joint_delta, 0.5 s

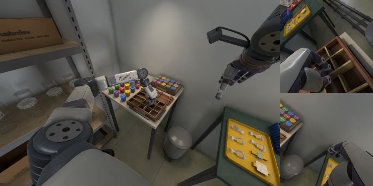R joints 117 21 -85 100 -99 93 -101, 519 -1 335, 0 0 -100, 100 0 0, 96, tips 15 -12 123, 21 106 124, 4 106 125, -13 107 122, -28 104 102. L joints 63 61 -65 89 107 -78 -66, 519 303 49, -2 7 -100, -2 100 7, 0, tips 15 -41 123, 24 -53 125, 7 -54 125, -10 -41 58, -18 -34 62. Torso joints 643. Base. Camera 115 54 544, 58 49 -65, 64 -77 0

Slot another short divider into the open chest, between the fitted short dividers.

R500500500499500500499500 L491496498494496507493500t506463478i495520490m498519489r500500500l501500500
